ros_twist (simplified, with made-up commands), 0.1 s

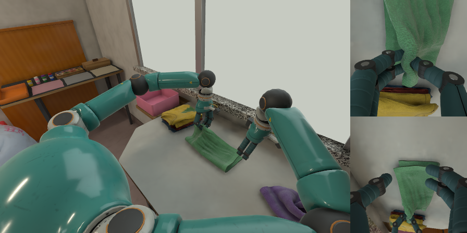R 579 -195 126, 14 23 -96, -99 0 -14, 50, tips 0 -34 145, 12 33 147, -12 33 146. L 598 53 80, -9 0 -100, -99 7 9, 2, tips 0 10 144, 12 -9 146, -12 -9 145. Base. Camera 106 -402 598, 49 67 -56, 77 -63 -8

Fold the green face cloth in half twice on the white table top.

right_twist: {linear: {x: 0.000, y: 0.000, z: 0.000}, angular: {x: 0.00, y: 0.00, z: 0.00}}
right_gripper: {position: 0.050}
right_thumb: {thumb_x: 0.000, thumb_y: 0.000, thumb_z: 0.000}
right_index: {index_x: 0.000, index_y: 0.000, index_z: 0.000}
right_middle: {middle_x: 0.000, middle_y: 0.000, middle_z: 0.000}
left_twist: {linear: {x: -0.055, y: 0.005, z: 0.041}, angular: {x: 0.00, y: 0.00, z: 0.00}}
left_gripper: {position: 0.000}
left_thumb: {thumb_x: 0.000, thumb_y: 0.000, thumb_z: 0.000}
left_index: {index_x: 0.000, index_y: 0.000, index_z: 0.000}
left_middle: {middle_x: 0.000, middle_y: 0.000, middle_z: 0.000}
cmd_vel: {linear: {x: 0.000, y: 0.000}, angular: {z: 0.00}}
